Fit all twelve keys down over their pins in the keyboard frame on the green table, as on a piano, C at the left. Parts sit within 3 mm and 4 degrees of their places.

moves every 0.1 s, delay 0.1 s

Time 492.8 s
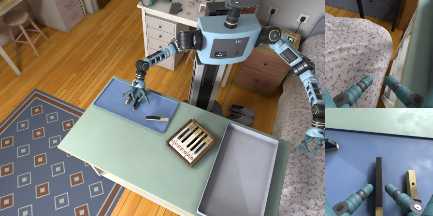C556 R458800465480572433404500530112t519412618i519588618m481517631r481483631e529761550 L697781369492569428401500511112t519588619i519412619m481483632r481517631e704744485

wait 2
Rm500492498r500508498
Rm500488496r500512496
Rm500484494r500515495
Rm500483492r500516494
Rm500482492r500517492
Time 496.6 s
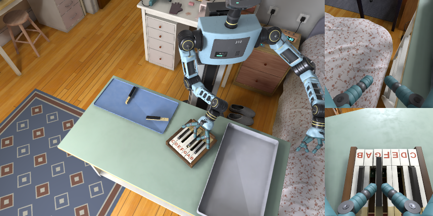C556 R548785390450572451430500571112t519412618i519588618m481510632r481490632e547776483 L697781369492569428401499511112t519588619i519412619m481483632r481517631e704744486

R506508498
hold
hold
hold
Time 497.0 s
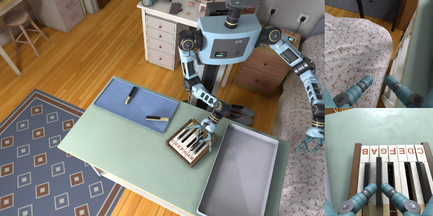C556 R551787389450572451430500572112t519412618i519588618m481510632r481490632e546775480 L697781369492569428401500511112t519588619i519412619m481483632r481517631e704744486

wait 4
R498500501
hold
hold
R499500501499500500500
R500500502499500501500
R500501502498500502500
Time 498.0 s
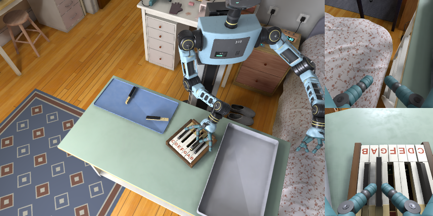C556 R551788389451572451430501571112t519412618i519588618m481510632r481490632e546775480 L697781369492569428401499511112t519588619i519412619m481483632r481517631e704744486

R500501502
R499503502498500502500
R499503501
R499503501
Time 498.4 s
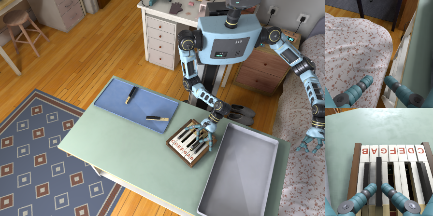C556 R551788389449570450430500571112t519412618i519588618m481510632r481490632e545775481 L697781369492569428401499511112t519588619i519412619m481483632r481517631e704744486

R499503501
R499504501
R499506501
R499508501501500499500
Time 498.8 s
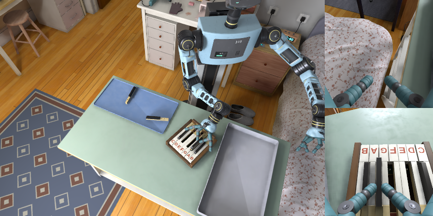C556 R551789389449569449430500571112t519412618i519588618m481510632r481490632e545776481 L697781369492569428401499511112t519588619i519412619m481483632r481517631e704744486

R499508501
R499506501501500498500
hold
hold
